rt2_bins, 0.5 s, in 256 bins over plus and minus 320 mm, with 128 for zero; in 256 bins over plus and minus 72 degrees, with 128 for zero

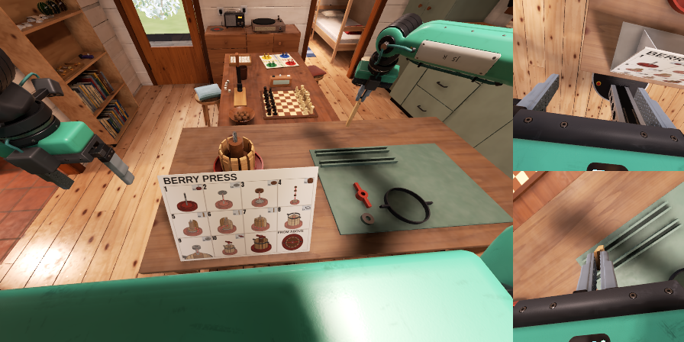R 695 -433 290, 30 -15 -94, -44 -90 0, 7. L 350 298 337, 0 0 -100, 1 -100 0, 110. Base. Camera 130 -6 617, 61 -5 -79, -8 -100 0

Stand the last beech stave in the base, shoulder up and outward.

0 131 182 123 129 128 191 255 128 128 128 128 128 128 0 128 128 128
